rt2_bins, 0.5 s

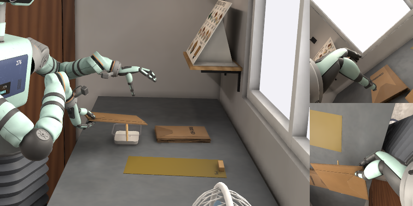R 325 152 139, 39 88 -28, -11 -25 -96, 2, tips 13 31 104, 18 46 104, 3 46 104. L 426 430 212, 56 13 -82, -76 -31 -57, 81, tips 12 10 103, 18 -89 104, 4 -89 105. Base. Camera 989 -1440 606, -26 94 -23, 96 27 3

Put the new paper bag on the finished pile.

0 128 129 128 128 128 128 255 128 128 128 128 128 128 128 128 128 128 129 128 128 128 128 0 128 128 128 128 128 128 128 128 128 127 216 186
